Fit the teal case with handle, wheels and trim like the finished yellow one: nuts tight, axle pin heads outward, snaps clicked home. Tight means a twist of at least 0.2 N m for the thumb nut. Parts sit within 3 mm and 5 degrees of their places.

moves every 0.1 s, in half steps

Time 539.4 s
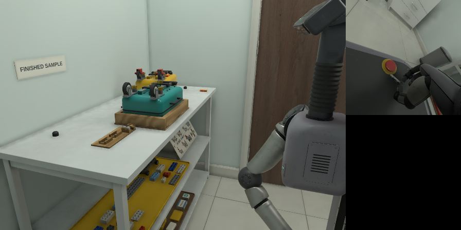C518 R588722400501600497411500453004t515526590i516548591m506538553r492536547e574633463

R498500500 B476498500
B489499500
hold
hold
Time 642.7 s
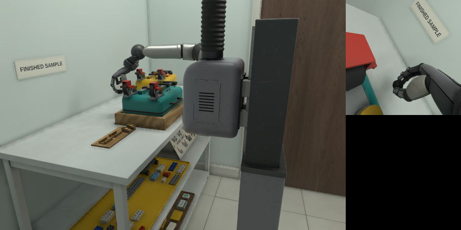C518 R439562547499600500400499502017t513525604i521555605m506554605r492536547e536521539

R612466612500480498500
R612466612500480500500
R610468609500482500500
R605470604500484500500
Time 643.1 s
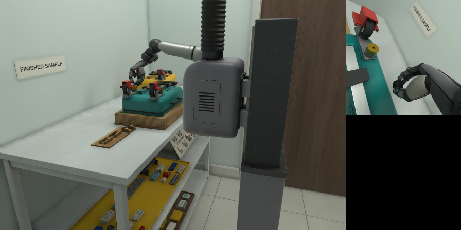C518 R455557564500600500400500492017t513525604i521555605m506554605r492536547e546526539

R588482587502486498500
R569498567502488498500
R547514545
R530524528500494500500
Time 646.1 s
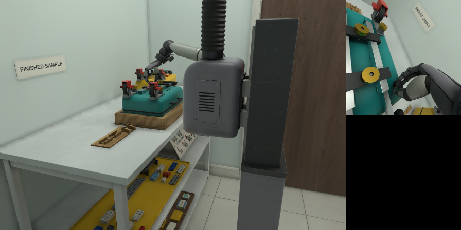C518 R471560580500600500401500483017t514524605i519555605m505554605r492536547e549529539

R500508498
hold
hold
R498500498
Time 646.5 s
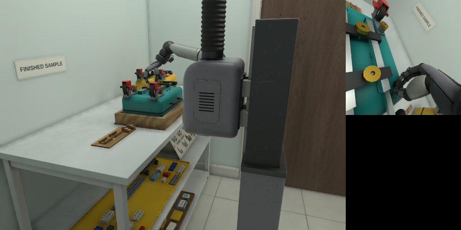C518 R471561580500600500401500483017t514524605i519555605m505554605r492536547e549529539

Rt499512496i500495499m500495498
hold
hold
hold
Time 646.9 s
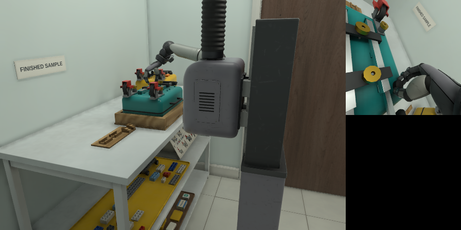C518 R471561580500600500401500483017t513524604i520555605m505554605r492536547e549529539

hold
hold
hold
Rt500506499i500498500m500497499
Rt501500500i500500501m500499500
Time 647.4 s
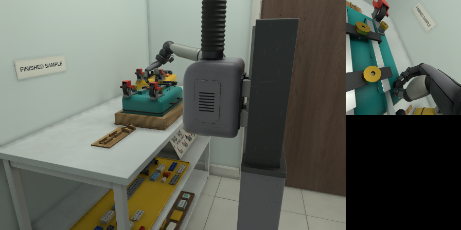C518 R471561580500600500401500483018t513524605i520555605m505554605r492536547e549529539

Rt500499500i500501500m500501500
Rt500498500i500503500m500503500
Rt500497500i500504500m500504500
Rt500494500i500506500m500507500r500499502
Ri500504500r500499504
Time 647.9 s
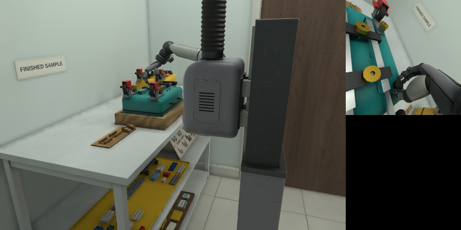C518 R471561580500600500401500483025t513521605i520558605m505558606r492536547e549529539

Rr500500505
Rt500499500r500499505
Rr500499504
R500490498r500499503
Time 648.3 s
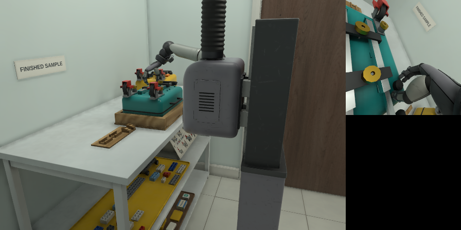C518 R471561580500600500401500483033t513516605i520561605m505562606r492534553e549529539

R500476498r500500502
R498470498
R497478495r500500501
R495488495
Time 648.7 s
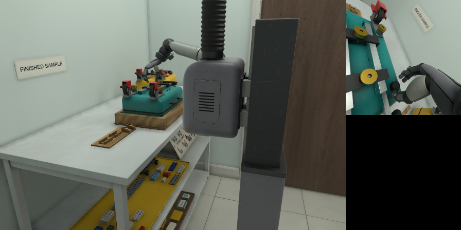C518 R471557580500600500401500483033t513516605i520561605m505562606r492534555e548528539

hold
hold
hold
Rt500506500i500495500m500494500
hold
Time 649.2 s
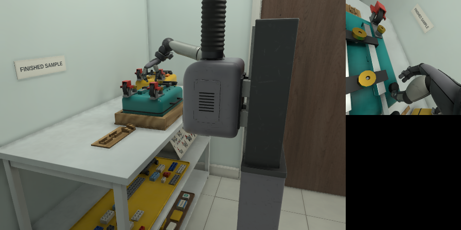C518 R471557580500600500401500483030t513518605i520560605m505561606r492534555e548528539

Rt500506500i500495500m500494500
Rt500505500i500495500m500494500
Rt500505500i500495500m500494500
Rt500505500i500494500m500494500
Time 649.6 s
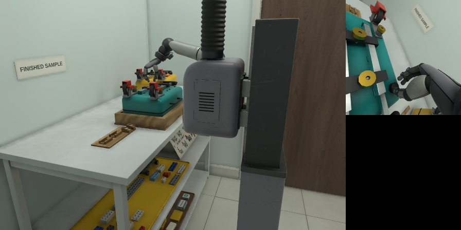C518 R471557580500600500401500483016t513525605i520554605m505553606r492534555e548528539

Rt500505500i500494500m500494500
Rt500505500i500494500m500494500
Rt499506500i500494500m500494500
Rt499506500i500494500m500494500
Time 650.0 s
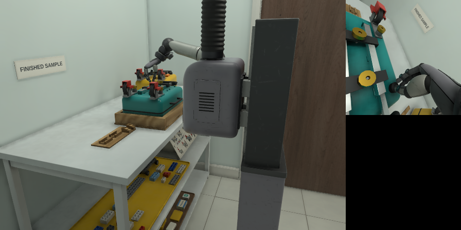C518 R471557580500600500401500483002t513531605i520546606m505545606r492534555e548528539

R500500498t500506499m500496499
R500504498t501506498i499496498m500497498
R500508498t501509497i498494498m500495498r500500498
R500512498t501511496i498494498m500495497
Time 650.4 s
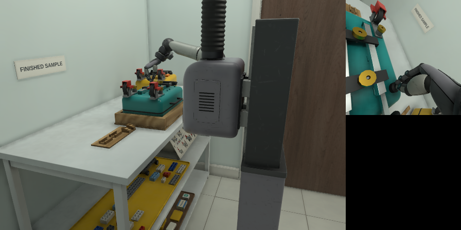C518 R471557580500600500401500483000t513535604i520542605m505542605r492534555e548528539

R500518498t502515494i498493497m499493496r500500497
R498524498500500498500i498493497
R498530500t502516493i498493496m500493496r500500498
R498532500i498493497r500500498
